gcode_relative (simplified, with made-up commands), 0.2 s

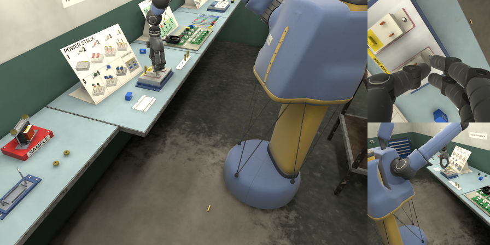R 746 -97 928, -1 1 -100, -46 89 1, 0, tips 0 -10 177, 15 11 178, -15 10 178. Base. Camera 752 1184 1579, -10 -77 -63, -99 11 3

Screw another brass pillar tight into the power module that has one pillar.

G91 G1 X1.0 Y-1.4 Z0.0 A-0.4 B0.0 C-4.4 S0.1
M100 (thumb) 0.0 0.9 -2.0
M100 (index) 0.0 -0.3 -1.0
M100 (middle) 0.0 0.3 -0.9
